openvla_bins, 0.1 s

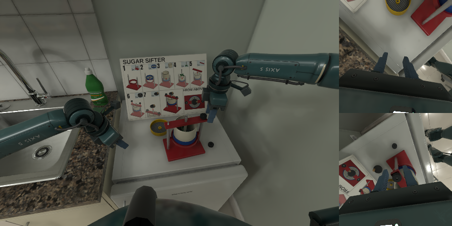R 155 8 556, -3 73 68, -8 68 -73, 40. L -184 108 548, 25 52 82, 70 49 -52, 42. Base. Head -8 43. Camera 1427, 0 -73 -68

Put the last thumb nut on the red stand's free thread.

138 137 135 128 121 128 93 128 128 128 128 128 128 98 128 128 128 128 128
